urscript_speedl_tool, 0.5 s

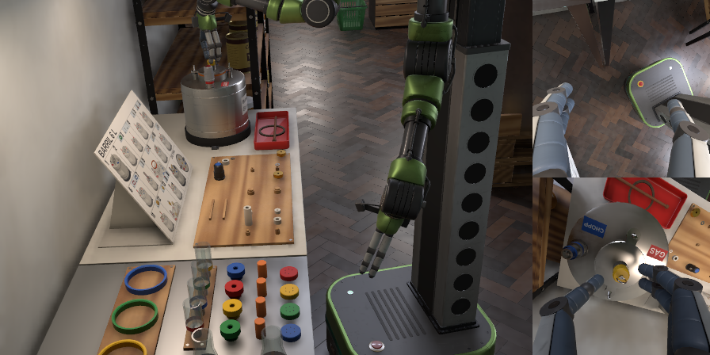R -218 593 1976, 2 100 -6, 44 -6 -90, 47, tips 0 -33 145, 12 32 147, -12 32 147. L 207 856 1219, -26 94 22, 36 -12 93, 126, tips 0 75 145, 12 -74 147, -12 -74 147. Base. Camera 868, -3 47 88, 100 6 0

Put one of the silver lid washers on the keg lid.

speedl(in_tool([0.007, 0.023, -0.044, 0.09, -0.01, 0.17]), a=5) # right
rq_move(158) # right
set_thumb([0.000, 0.000, 0.000]) # right
set_index([0.000, 0.000, 0.000]) # right
set_middle([0.000, 0.000, 0.000]) # right
speedl(in_tool([-0.001, 0.000, 0.000, 0.00, 0.00, 0.00]), a=5) # left
rq_move(0) # left
set_thumb([0.000, 0.000, 0.000]) # left
set_index([0.000, 0.000, 0.000]) # left
set_middle([0.000, 0.000, 0.000]) # left
set_base([0.000, 0.000, 0.000])
